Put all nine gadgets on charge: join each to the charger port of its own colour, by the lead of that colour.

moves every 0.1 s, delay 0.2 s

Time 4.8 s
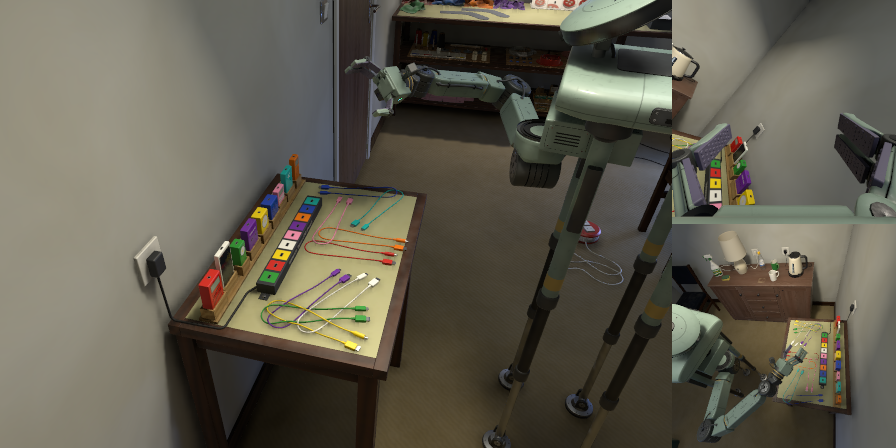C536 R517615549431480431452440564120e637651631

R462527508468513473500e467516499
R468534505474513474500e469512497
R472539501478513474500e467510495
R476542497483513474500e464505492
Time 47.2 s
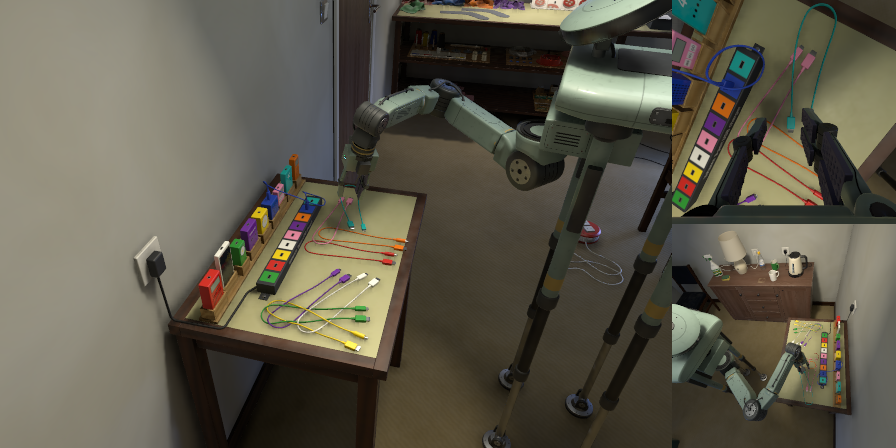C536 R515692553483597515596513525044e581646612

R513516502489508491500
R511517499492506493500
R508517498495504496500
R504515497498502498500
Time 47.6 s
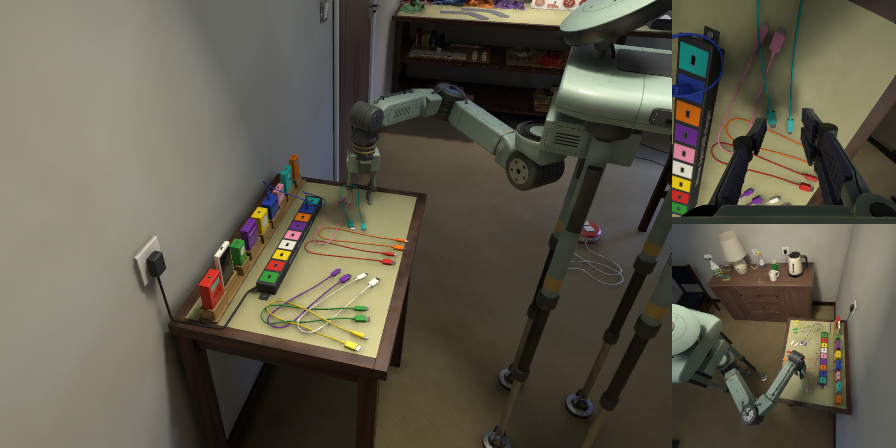C536 R521698554497600499599503512044e586651617

R501512497
R500507497
hold
hold
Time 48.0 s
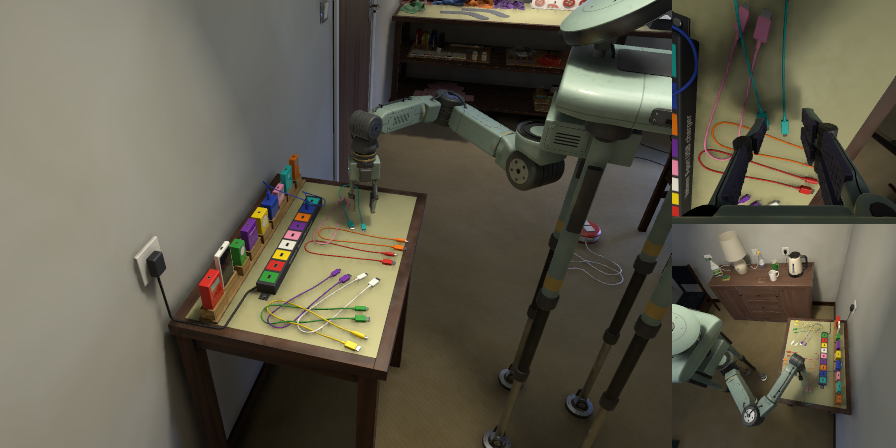C536 R523705553500600496600500509044e587656618

hold
R501509496499499500477
R502519491e496507498
R502522492500499500500
R501520496
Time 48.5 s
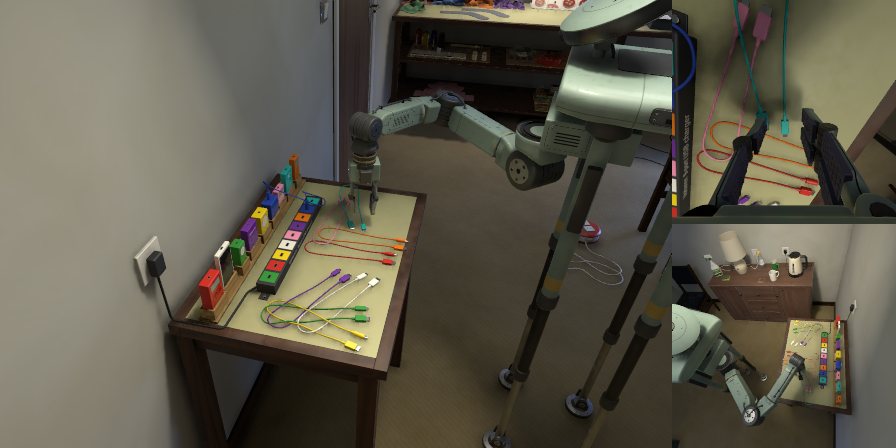C536 R523706552500600496600500509044e586657618

R501516498
R500511499
R500505500
R500503500500500500479
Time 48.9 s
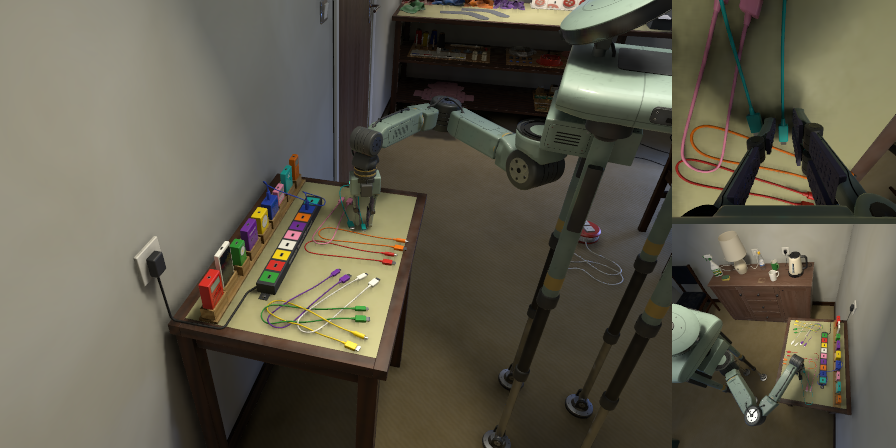C536 R524715550500600496599500510021e586661617

hold
hold
hold
hold
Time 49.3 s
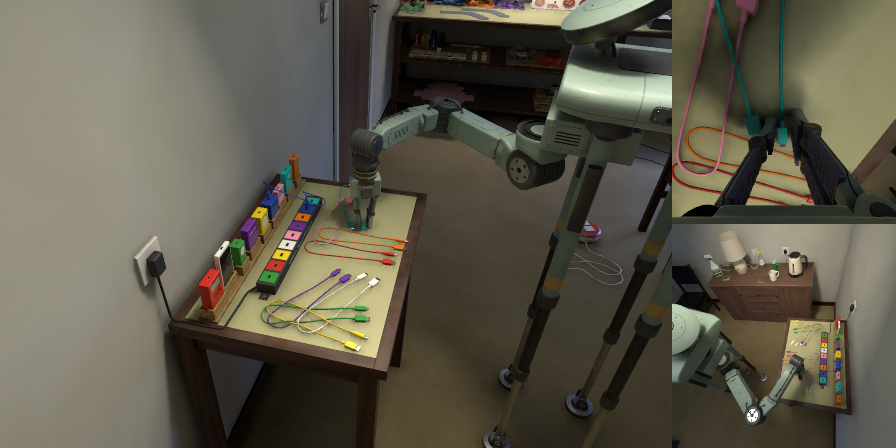C536 R524716550501600496599500510016e585661617

hold
hold
hold
R498492501501498502500
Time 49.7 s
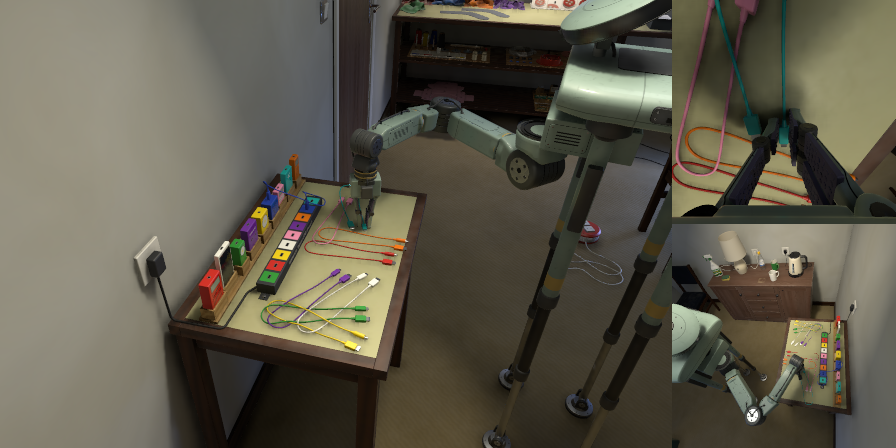C536 R524716550501600496599500510012e585662617

R497481501504497504500
R497473503508495506500e499475497
R495470506511492508500
R491472509511491510500
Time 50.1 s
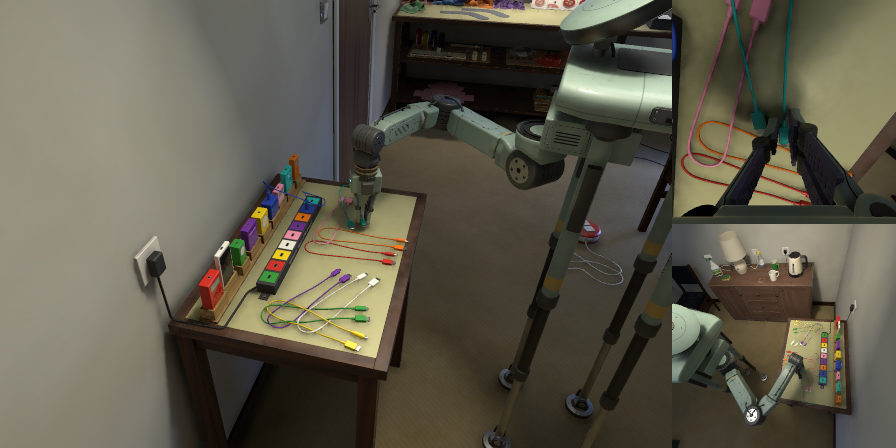C536 R523710550496600500599503514012e585659617

R488474511512491510500
R487477513513491510500
R486480514512491510500
R485481515512491511500e508481500
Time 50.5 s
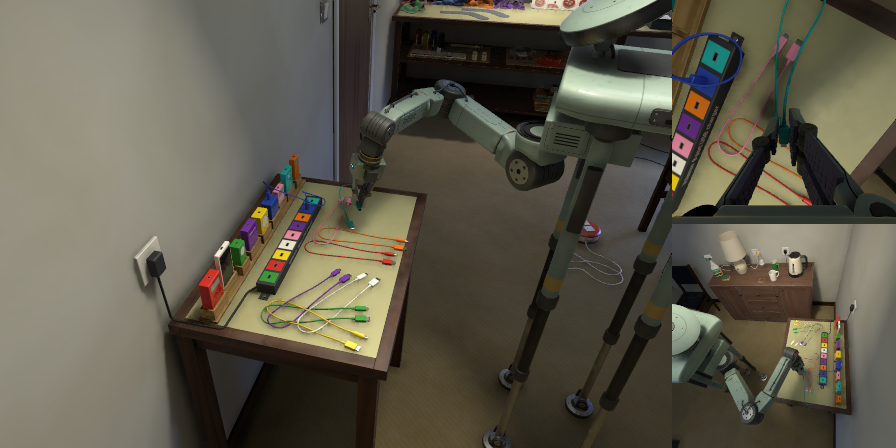C536 R519698555480597516595514529012e586648616

R485481514513491511500
R486481514513491510500
R486482514512491510500
R486482513512491510500
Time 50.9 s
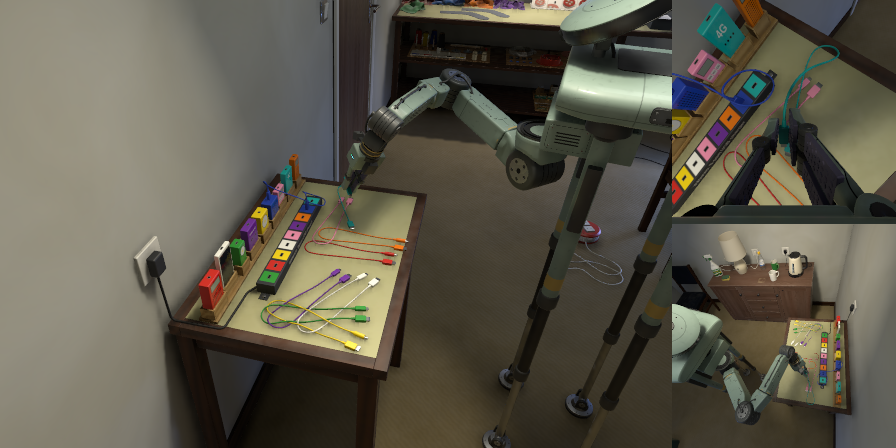C536 R512690561462588530587522545012e588640615

R486482513512490511500
R486482513512490511500
R487482513512491510500e510500505
R487482513512491510500e508509507
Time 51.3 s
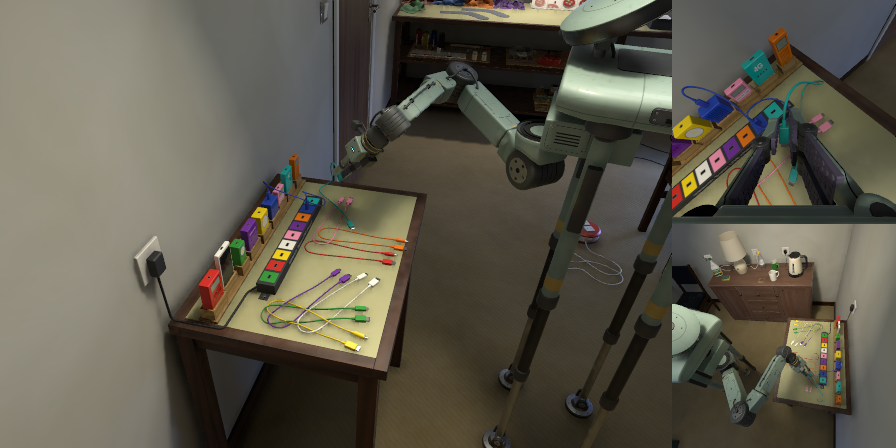C536 R506681567444574537575526561012e593635616

R485482513512491511500e510506507
R485483513513491511500
R484485513513491511500
R481488514512491511500
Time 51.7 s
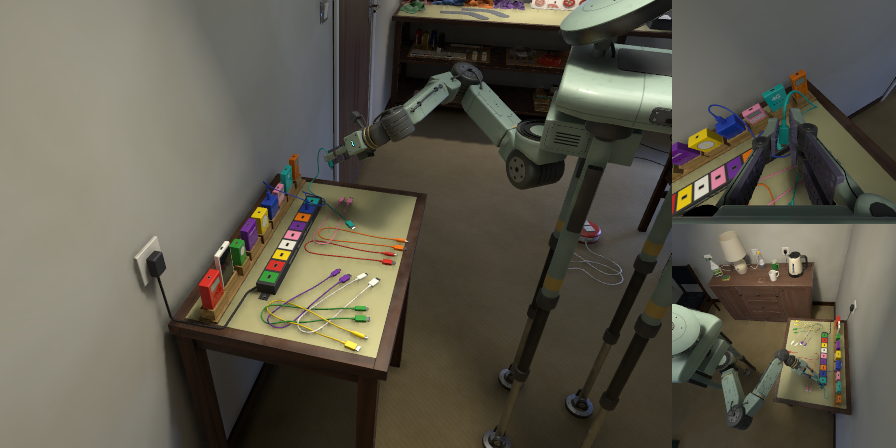C536 R499674572428557541561524575012e597637619

R479492514512491510500
R477497513512490510500
R476501512512490511500
R476507511512491511500
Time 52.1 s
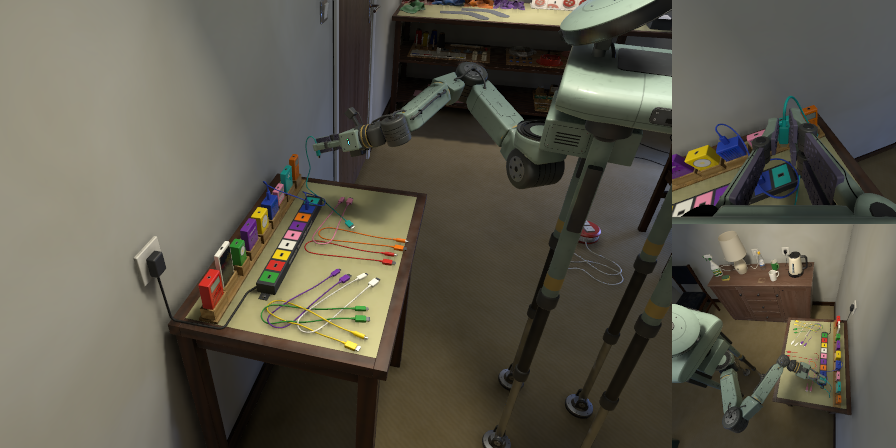C536 R490669578415536538547517587012e602637621

R475512510512491511500
R476516507511491510500
R477518506511492509500
R479518505508494507500
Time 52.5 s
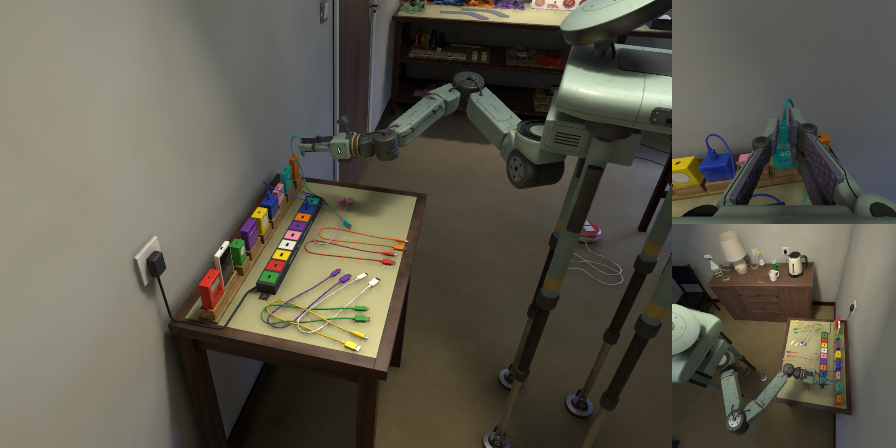C536 R479672582406515531532507595012e602645624

R481517505505496504500
R485514504502498502500
R489511503
R493507502
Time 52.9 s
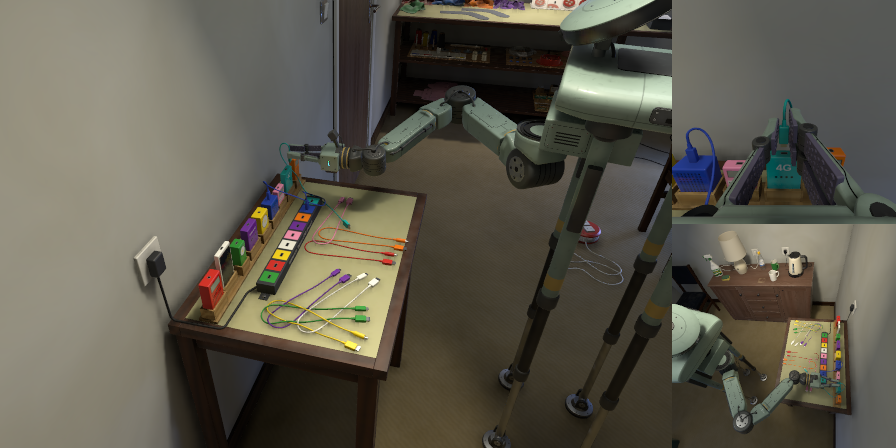C536 R470680584403503524524499597012e599656624

R495505501
hold
R499501501
hold
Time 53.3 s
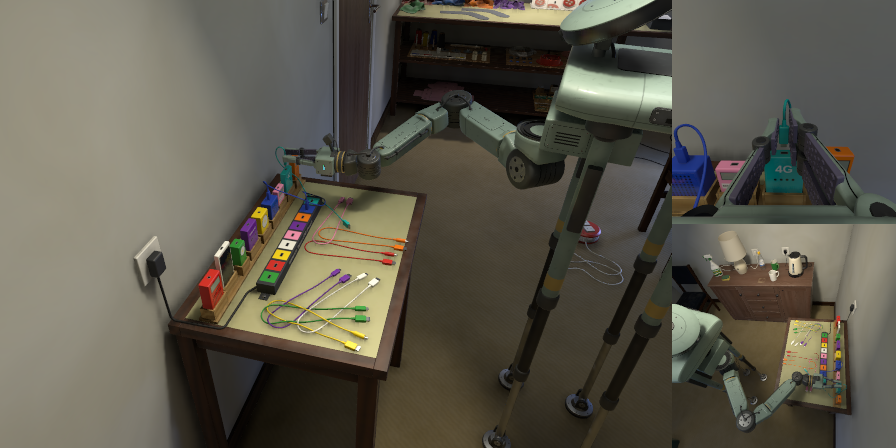C536 R467683585403503523523500597012e597659624

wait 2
R500503500
R500506500
R500507500
R500506500
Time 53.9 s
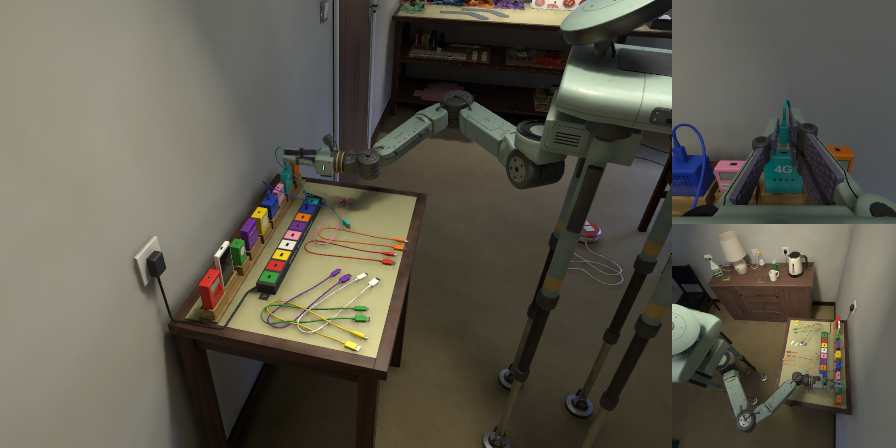C536 R467683585403503523523500597012e597660623

R500506500
R500507500
R500509500500500499500e498499499
R499511501e498499499
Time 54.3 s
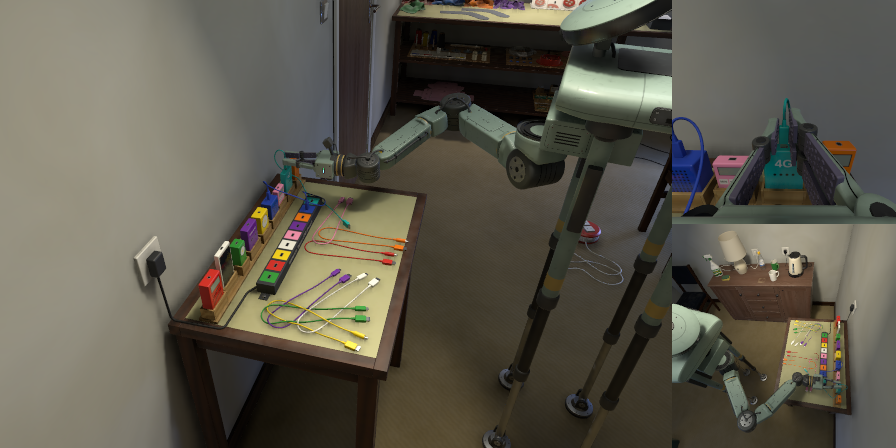C536 R467685585403503523523500597012e596662623

R499511501
R500509500
R500506500
hold
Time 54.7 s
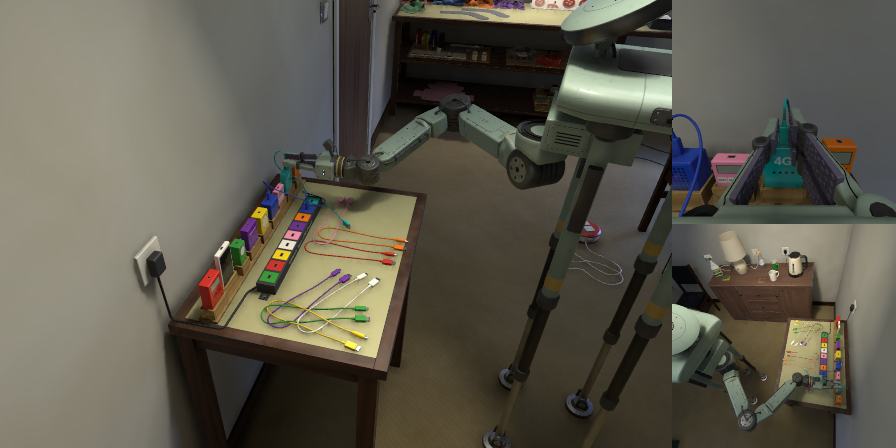C536 R467687585403502523523499597012e596662623

hold
R499508500
R499510500
R500512500
R499514501
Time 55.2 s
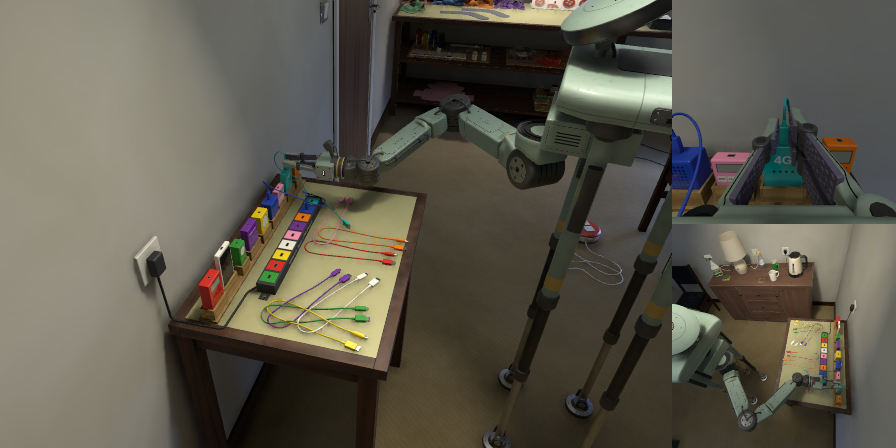C536 R467687585403502524524499597012e596663623

R499514501
hold
hold
R499509500
R500505500
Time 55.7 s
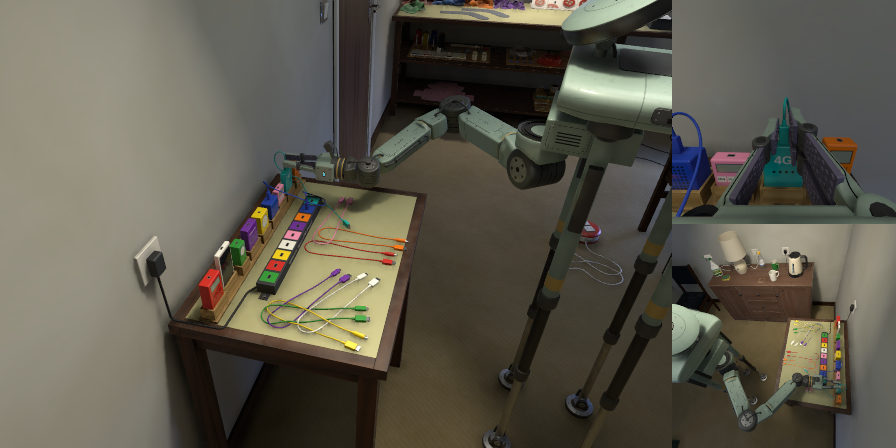C536 R467687585403500523523499597012e596664623

R500500500
R500496500
R500495500
hold
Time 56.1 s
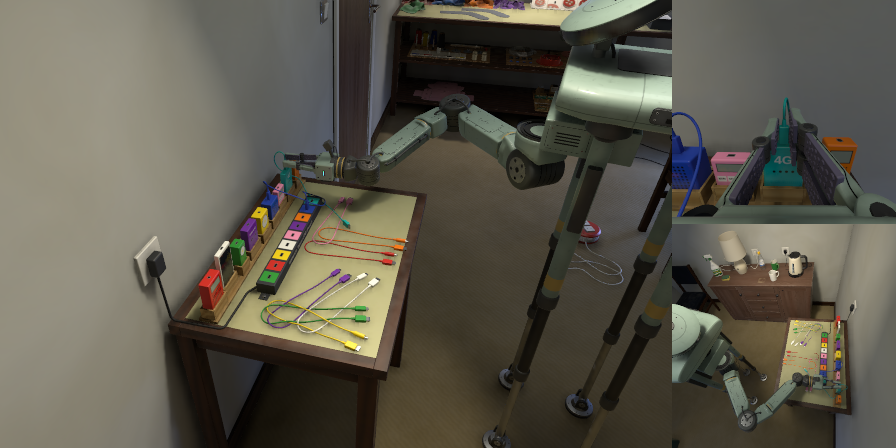C536 R467687585403502523523499597012e596662623

hold
hold
R500502500
R500505500500500500510
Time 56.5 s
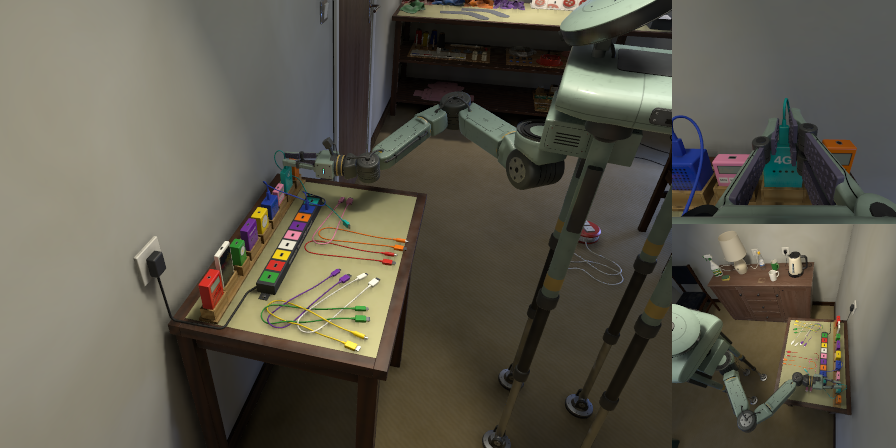C536 R467686585403504523523499597012e596661623

R500504500500500500509
hold
hold
R502500500
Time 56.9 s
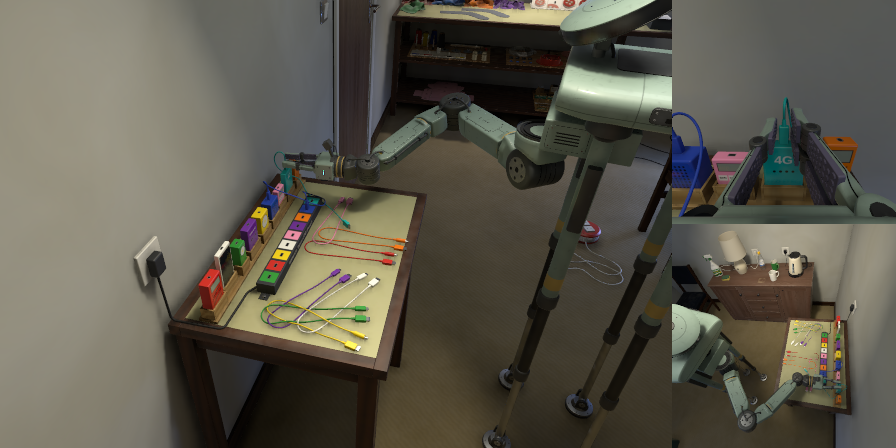C536 R467687585403504523523499597020e596661623

R512497497
R523493494500500500523
R530489492498501498500
R530487492496503495500
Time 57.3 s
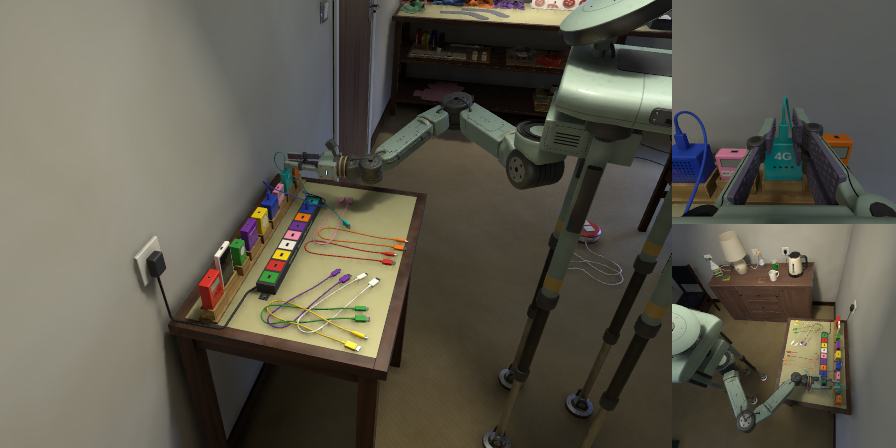C536 R471686584403504524524499597021e598661624

R525488493493505491500
R520490495490507488500
R516492496489507488500
R515492496489507487500
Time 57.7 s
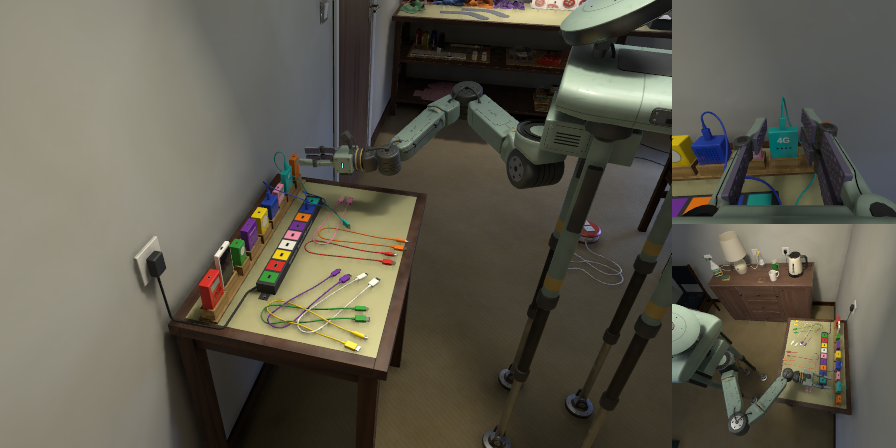C536 R483681581405516528529505596044e604653626

R515492496489508487500
R515493495490507487500
R515496494489507487500
R515498493489508487500
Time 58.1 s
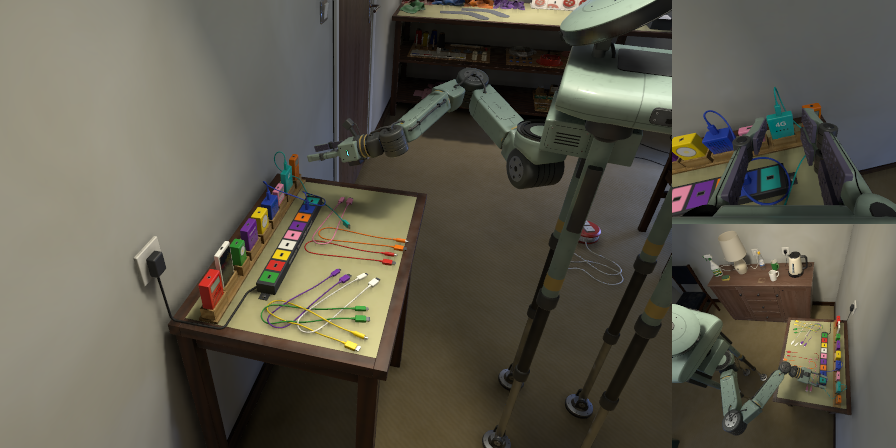C536 R490677580414538534541513590044e605642624

R513501491489507487500
R512504489489507487500e491490493
R510508489489507487500e488494493
R509510490489508487500e486498493
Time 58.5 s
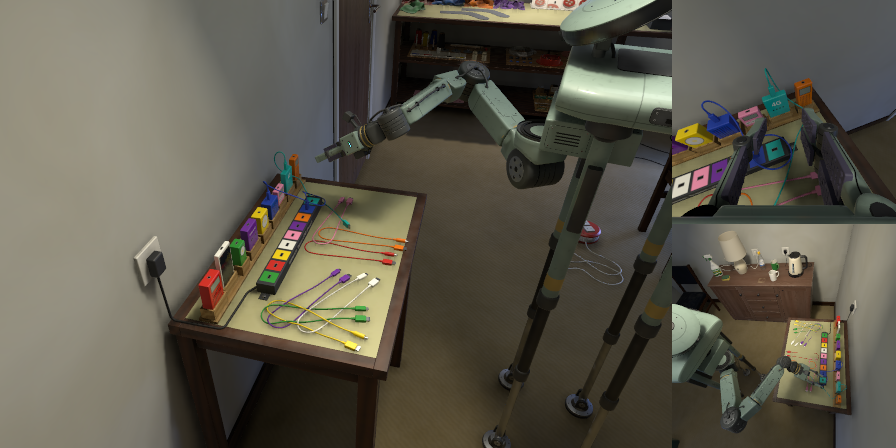C536 R496677577427560534553518583044e603636621

R507512489489508487500e485501494
R506512490489507487500
R505512490489507487500
R505513489489507487500
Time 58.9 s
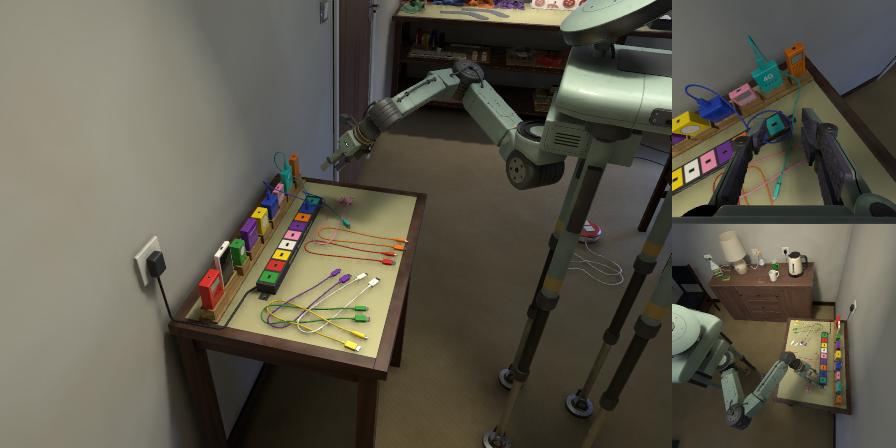C536 R500682572445578530566518573044e598635618

R505513489489507488500
R505512489490507488500
R506513489489507487500
R505514489489507487500e487508495
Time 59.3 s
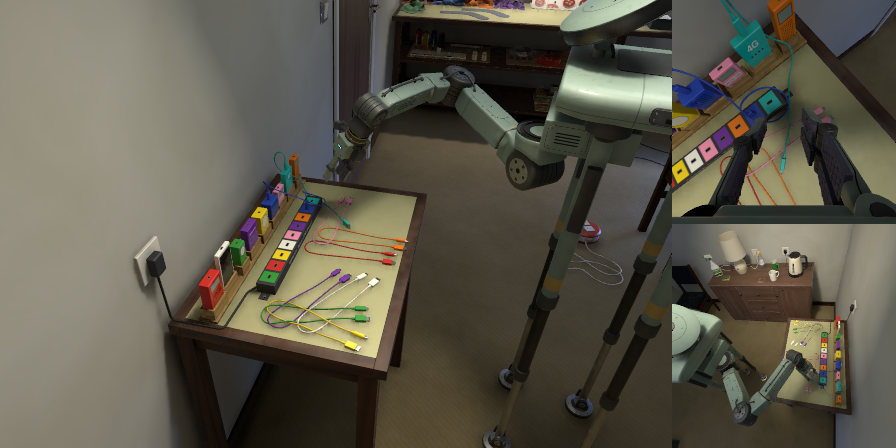C536 R503687567465591521577515562044e591638616

R505515489489507487500
R505515489489507487500
R505516491490507488500
R505516491491507489500
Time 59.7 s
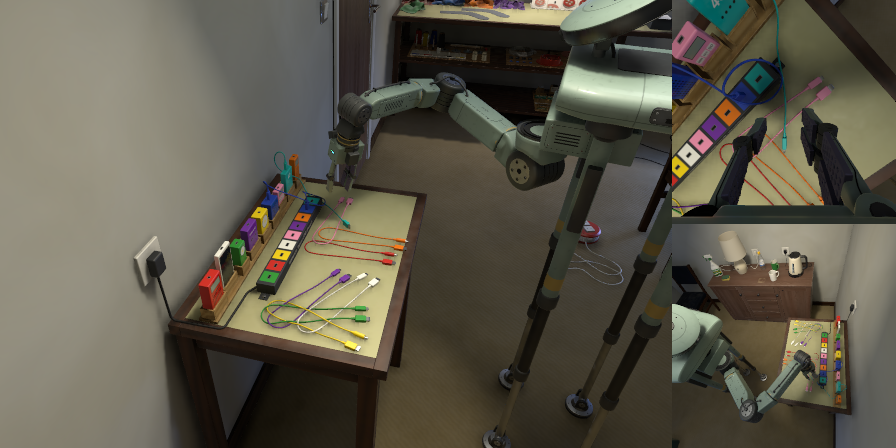C536 R505693562486599508585508551044e585642613

R504517492493505492500
R503517492496503495500
R503514494498501498500e499504500
R502511496e501502501
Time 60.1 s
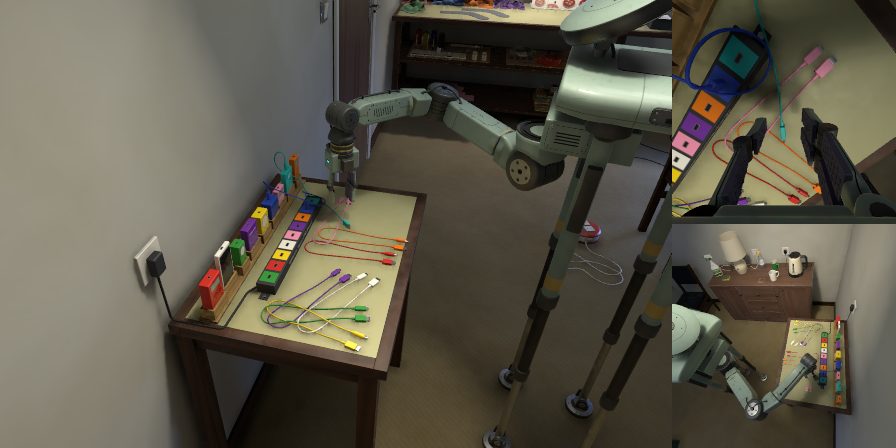C536 R507701558501600497590501543044e580649612

R501505499
R500502500
R500500500
hold
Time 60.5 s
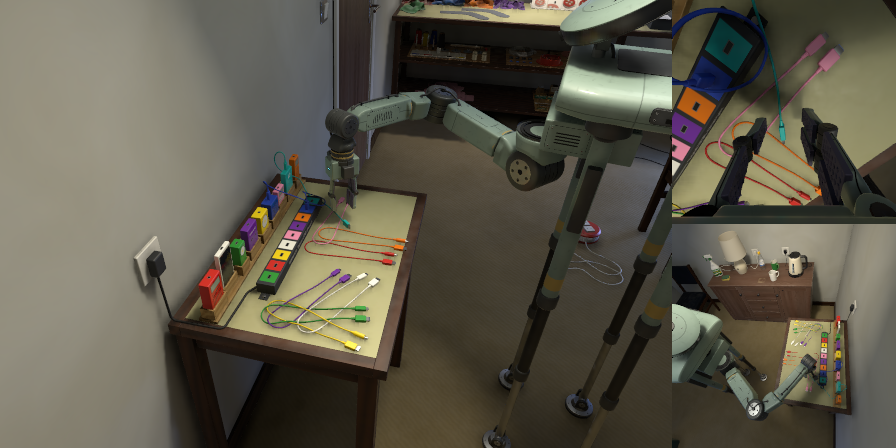C536 R508705557502600496590500543044e580651612

R500501499500500500474
R502507493500497500500
R503513487500493500500
R503517488500493500500
R502519492500495500500
R500516497
